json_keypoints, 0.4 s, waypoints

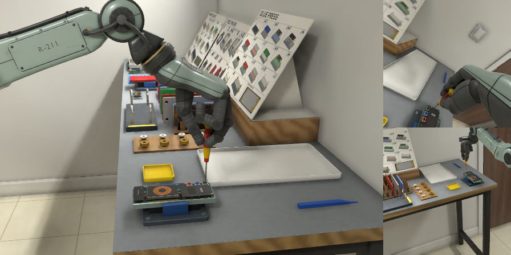R 629 -209 147, 8 -3 -100, 86 -51 9, 1, tips 21 45 148, 31 67 151, 8 62 149, -13 51 69. Base. Camera 245 -787 425, 49 80 -35, 85 -52 0
{"arm": {"points": [619.5, -205.8, 267.0, 620.3, -204.2, 146.5, 638.2, -214.8, 148.3], "thumb": [21.5, 44.5, 148.4], "index": [30.9, 66.6, 151.0], "middle": [7.7, 62.5, 149.5], "ring": [-13.5, 51.0, 69.4]}, "base": [0.0, 0.0, 0.000]}

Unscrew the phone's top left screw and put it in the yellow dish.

{"arm": {"points": [625.2, -198.7, 266.6, 626.5, -199.0, 146.2, 637.1, -215.9, 148.0], "thumb": [22.5, 50.1, 147.0], "index": [29.7, 60.5, 148.8], "middle": [7.8, 62.3, 149.5], "ring": [-13.5, 51.1, 69.4]}, "base": [0.0, 0.1, 0.000]}
